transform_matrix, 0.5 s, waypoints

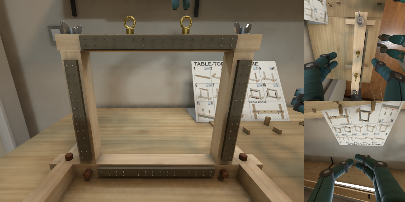R 516 -377 180, 97 -20 13, 20 98 -1, 3, tips 0 -11 146, 12 9 147, -12 10 147. L 476 -60 379, 8 -1 -100, -100 0 -8, 83, tips 0 51 146, 12 -50 147, -12 -50 147. Base. Head 0 16. Camera 205 0 260, 96 0 -28, 0 -100 0
right matrix: 0.127 0.202 0.971 0.516 -0.034 0.979 -0.199 -0.377 -0.991 -0.008 0.131 0.180; gripper: 0.003; thumb: 0.000 -0.011 0.146; index: 0.012 0.009 0.147; middle: -0.012 0.010 0.147
left matrix: 0.001 -0.996 0.084 0.476 -1.000 -0.002 -0.005 -0.060 0.005 -0.084 -0.996 0.379; gripper: 0.083; thumb: 0.000 0.051 0.146; index: 0.012 -0.050 0.147; middle: -0.012 -0.050 0.147
base: 0.000 0.000 0.000
head: 0.000 0.280

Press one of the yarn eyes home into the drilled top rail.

right matrix: 0.130 0.202 0.971 0.512 -0.034 0.979 -0.199 -0.377 -0.991 -0.007 0.135 0.182; thumb: 0.000 -0.010 0.146; middle: -0.012 0.009 0.147
left matrix: 0.001 -0.996 0.089 0.472 -1.000 -0.002 -0.005 -0.060 0.005 -0.089 -0.996 0.380; gripper: 0.084
base: -0.002 -0.001 -0.001
